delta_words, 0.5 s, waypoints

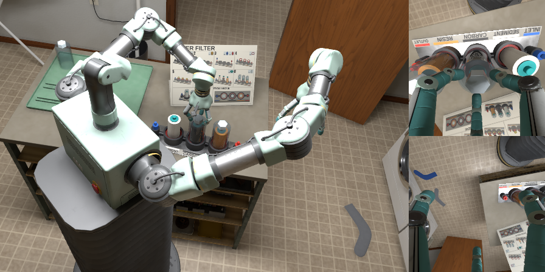R 417 886 826, 0 100 0, -68 0 74, 142, tips 0 -82 147, 71 41 147, -71 41 147. L 84 1135 1014, 0 100 0, -98 0 -20, 48, tips 0 32 146, 28 -16 147, -27 -16 147. Base. Camera 1321, 7 78 63, 100 -9 0

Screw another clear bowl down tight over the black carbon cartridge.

R right 0 tipaway 0 L left 1 ccw 35 open 1t500500500i500500500m500500500 B500500500
